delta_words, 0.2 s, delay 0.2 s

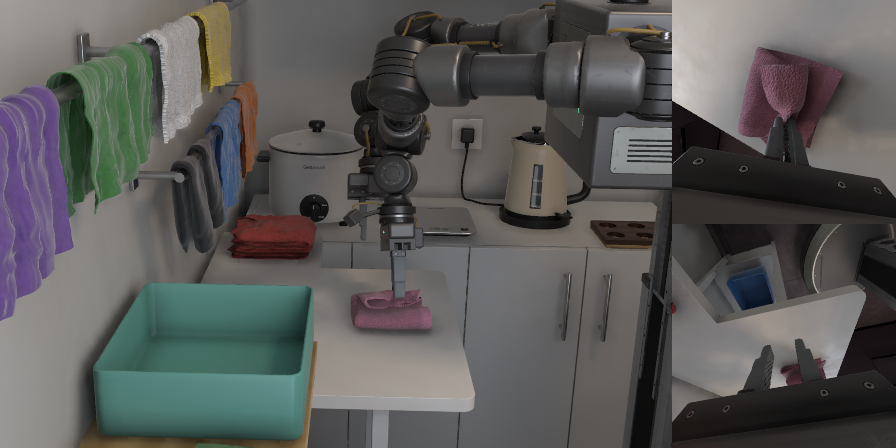R 85 567 1743, -1 90 -43, 100 0 -2, 31. L 121 602 1524, 4 94 -34, -9 34 94, 4. Base. Camera 645, 0 30 95, 100 -1 0

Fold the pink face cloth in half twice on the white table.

R right 0 L up 2 away 1 tipaway 4 tipleft 1 open 26 B500500500
